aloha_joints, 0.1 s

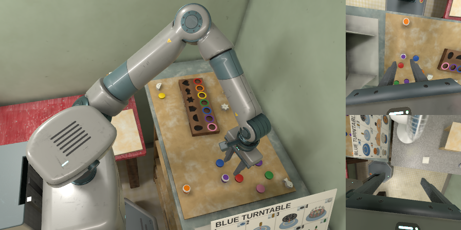R joints 14 134 11 97 138 -106 13, 344 -495 1340, 0 0 -100, 0 -100 0, 128. L joints 131 12 -128 107 -54 58 -94, 533 33 1019, 0 1 -100, -27 96 1, 48. Torso joints 667. Base. Camera 167 -302 1888, 19 56 -81, 97 -24 6
[2.280, 0.206, -2.239, 1.869, -0.938, 1.007, -1.641, 0.38, 0.246, 2.334, 0.188, 1.697, 2.408, -1.858, 0.231, 1.00, 0.667, 0.000, 0.000, 0.000]

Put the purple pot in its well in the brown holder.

[2.189, 0.204, -2.255, 1.908, -1.067, 0.941, -1.535, 0.38, 0.247, 2.334, 0.188, 1.698, 2.408, -1.858, 0.231, 1.00, 0.667, 0.000, 0.000, 0.000]
